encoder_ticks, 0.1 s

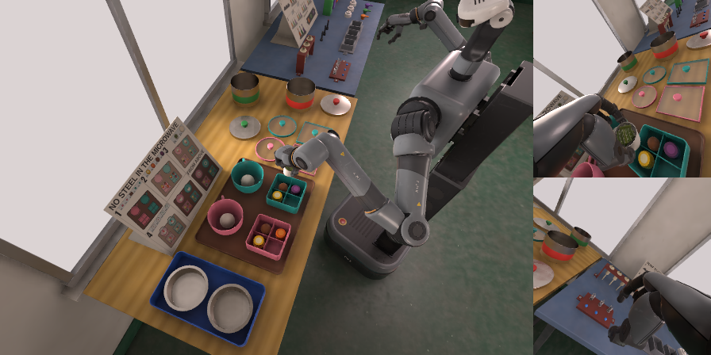R joints -16 52 35 130 75 -72 -8, 469 -419 236, 24 8 -97, 91 34 25, 26, tips 17 17 123, 26 76 125, 6 43 74, -13 41 66. L joints -42 44 56 141 83 -81 -11, 314 467 208, 1 0 -100, -97 23 -1, 22, tips 16 -20 124, 26 -72 125, 6 -45 64, -13 -42 57. Torso joints 628. Base. Camera -40 942 1026, 39 -40 -83, -73 -69 -1
1866,2642,2441,3523,2903,1231,1958,26,17,17,123,26,76,125,6,43,74,-13,41,66,1574,2545,2685,3650,2989,1125,1927,22,16,-20,124,26,-72,125,6,-45,64,-13,-42,57,628,0,0,2048

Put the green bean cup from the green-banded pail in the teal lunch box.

1866,2642,2441,3523,2903,1231,1958,26,17,17,123,26,76,125,6,43,74,-13,41,67,1575,2546,2684,3649,2989,1126,1927,7,19,-30,122,25,-61,122,6,-45,64,-13,-41,57,628,0,0,2048
